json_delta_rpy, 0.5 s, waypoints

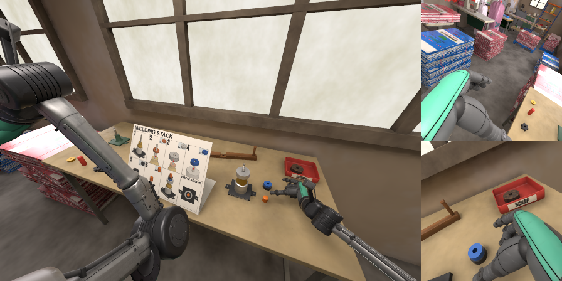R 581 -218 53, 55 63 -55, 76 -65 0, 65, tips 15 -8 124, 15 101 125, 6 44 74, -10 40 66, -21 39 59. L 345 476 425, 60 52 -60, 65 -76 0, 96, tips 15 12 123, 21 -106 124, 4 -106 125, -13 -107 122, -28 -104 102. Base. Camera 125 14 567, 83 14 -54, 15 -99 -1

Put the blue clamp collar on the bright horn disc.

{"right": {"position": {"x": 20.6, "y": 22.2, "z": -17.7}, "rotation": {"roll": 0.4, "pitch": -0.2, "yaw": 0.0}, "grip": 0.51, "thumb": {"thumb_x": 0.0, "thumb_y": 11.6, "thumb_z": 0.1}, "index": {"index_x": 0.0, "index_y": -12.9, "index_z": 0.2}, "middle": {"middle_x": 0.0, "middle_y": -0.4, "middle_z": -0.4}, "ring": {"ring_x": 0.0, "ring_y": 0.0, "ring_z": -0.6}, "little": {"little_x": 0.3, "little_y": 0.0, "little_z": 0.1}}, "left": {"position": {"x": 0.2, "y": 0.0, "z": -0.1}}, "base": {"forward": -0.1, "left": 0.1, "turn_left": 0.0}}
